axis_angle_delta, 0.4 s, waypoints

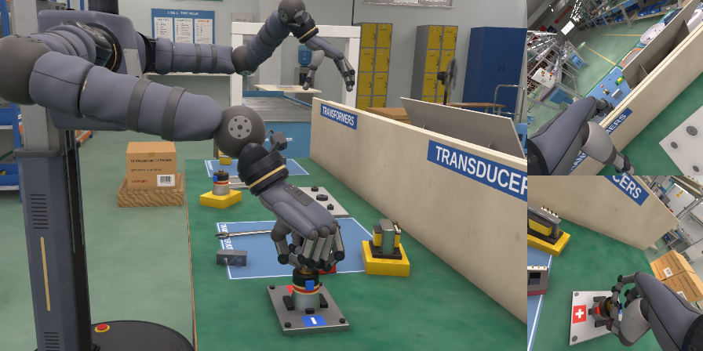R 520 -596 60, -1 0 -100, 92 -39 -1, 2, tips 17 34 106, 24 56 108, 7 45 63, -10 43 55, -22 42 50. L 616 89 283, 0 0 -100, -100 0 0, 96, tips 15 12 123, 21 -106 124, 4 -106 125, -13 -107 122, -28 -104 102. Base. Camera 464 -1218 358, -1 97 -24, 100 2 2

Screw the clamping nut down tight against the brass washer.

right position: 0.2 0.1 0.0; rotation: 0.01 -0.01 1.00 30.2; gripper: 0.0; thumb: 0.1 1.0 -0.5; index: -0.4 -0.9 -0.6; middle: 0.0 -0.1 0.0; ring: 0.0 0.0 0.0; little: 0.1 0.0 0.0
left position: 0.0 0.0 0.0
base: 0.0 0.0 0.0
